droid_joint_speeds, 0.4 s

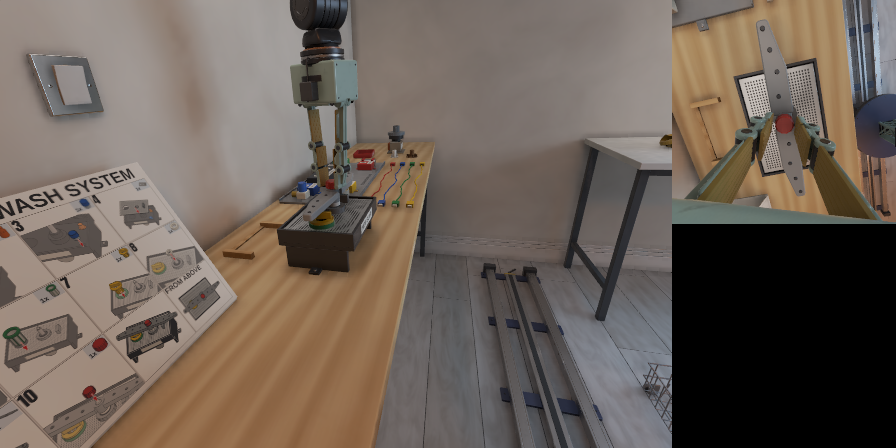R joints 32 32 101 0 47 78, 677 -397 970, 1 0 -100, -94 34 -1, 39. Torso joints 35. Base. Camera 426 307 1162, 31 -87 -39, -95 -30 -7

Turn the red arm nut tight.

[0.00, 0.00, 0.00, 0.01, 0.00, -1.55, 0.78, 0.000, 0.000, 0.000, 0.000]
